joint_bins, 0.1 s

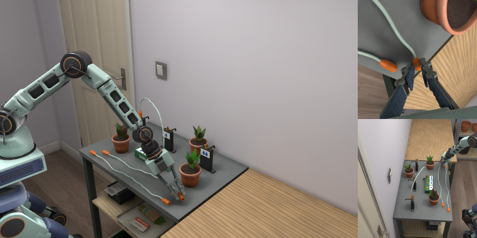R joints 41 49 -9 96 -37 6 -74, 452 -518 47, 24 -48 -84, 85 -31 42, 17. Torso joints 341. Camera -211 -1222 827, 62 66 -42, 73 -68 0

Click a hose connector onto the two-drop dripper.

137 126 134 130 132 123 131 0 128
